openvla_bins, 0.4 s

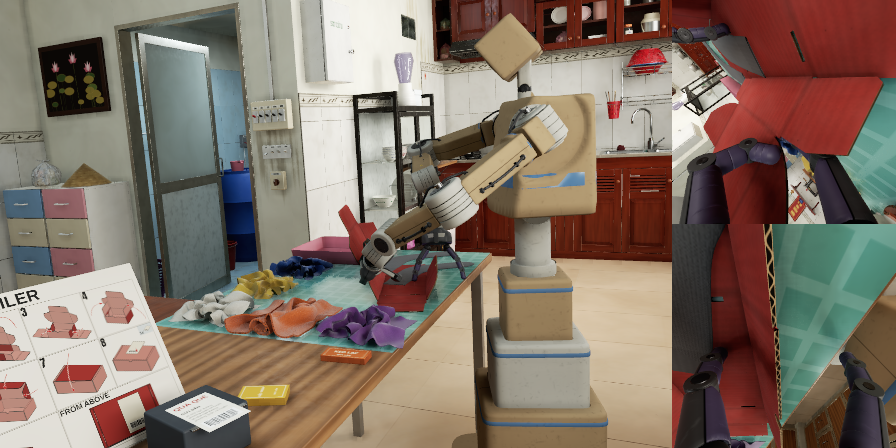R 316 159 1821, 4 100 -9, 98 -6 -21, 126, tips 0 -75 146, 0 74 146. L 88 147 1714, -8 33 94, -46 82 -33, 0, tips 0 -1 145, 0 -11 108. Base. Camera 1287, -7 -98 -16

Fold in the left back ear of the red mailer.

128 128 128 128 128 128 236 128 128 128 128 128 128 112 151 113 88 124 91 0 128 129 129 128 128 128 128 128 128
